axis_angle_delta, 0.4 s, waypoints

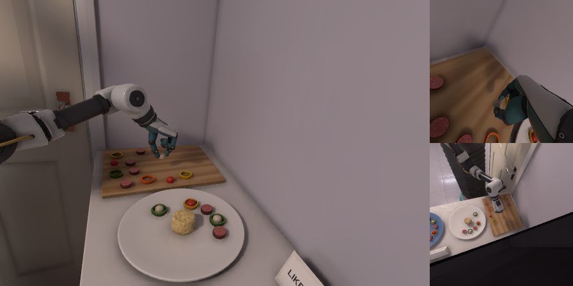R 629 -226 78, 1 0 -100, 96 -27 1, 8, tips 15 30 124, 15 63 125, 7 44 67, -10 41 60, -21 40 55. Base. Camera 157 -765 432, 75 53 -39, 61 -79 11

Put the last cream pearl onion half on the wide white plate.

position: -6.4 -8.7 0.0; rotation: 0.13 0.74 -0.65 0.7; gripper: 0.0; thumb: 0.1 0.6 -0.2; index: 0.1 -0.4 -0.1; middle: 0.0 0.0 -0.1; ring: -0.1 0.1 -0.1; little: 0.0 0.0 0.0
base: 0.0 0.0 0.0
